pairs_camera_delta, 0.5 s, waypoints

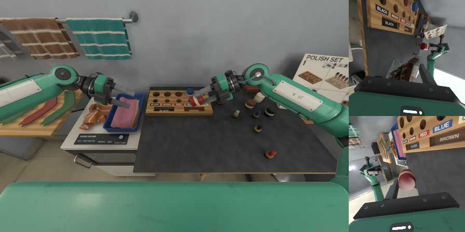R 110 -75 505, -83 34 43, 55 52 65, 45. L -188 -67 484, 87 30 38, 49 -54 -68, 71. Base. Head 0 52. Camera 1392, 0 -61 -79

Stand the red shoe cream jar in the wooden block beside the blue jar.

R: position x=-49 y=-1 z=-18 rotation rx=+0.0 ry=-13.8 rz=+11.2 grip=-6 | L: position x=+61 y=-4 z=-7 rotation rx=+0.2 ry=+12.0 rz=-9.7 | base forward=+0 left=+0 turn_left=+0.0
